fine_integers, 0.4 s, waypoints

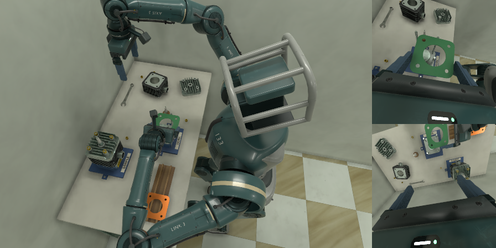R 468 -109 477, 0 0 -100, 0 100 0, 110. L 343 -42 218, 0 -74 -67, -100 0 0, 103. Base. Camera 164 432 1016, 10 -53 -84, -98 -20 1
46787,-10870,47734,-10,31409,12,11000,34285,-4173,21767,17326,-17265,7615,10308,0,0,0

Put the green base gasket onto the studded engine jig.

46783,-10851,47727,-4,31412,8,11000,36548,-6734,21825,17235,-17315,7599,9900,-14,-6,-1
